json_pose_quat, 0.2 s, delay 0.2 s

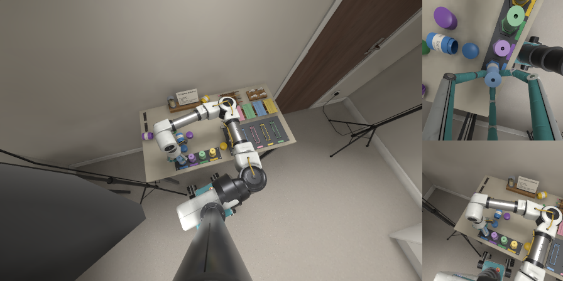R 340 64 118, -1 1 -100, -94 33 1, 33, tips 0 -22 199, 20 12 199, -20 12 199. Camera 49 -28 1016, 33 -15 -93, -42 -91 0
{"arm": {"position": [0.340, 0.064, 0.118], "rotation": [0.002, 0.579, -0.815, -0.005], "gripper": 0.033, "thumb": [0.000, -0.022, 0.199], "index": [0.020, 0.012, 0.199], "middle": [-0.020, 0.012, 0.199]}}

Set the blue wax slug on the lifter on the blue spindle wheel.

{"arm": {"position": [0.340, 0.065, 0.106], "rotation": [0.001, 0.579, -0.816, -0.005], "gripper": 0.018, "thumb": [0.000, -0.012, 0.196], "index": [0.005, 0.004, 0.194], "middle": [-0.004, 0.002, 0.194]}}
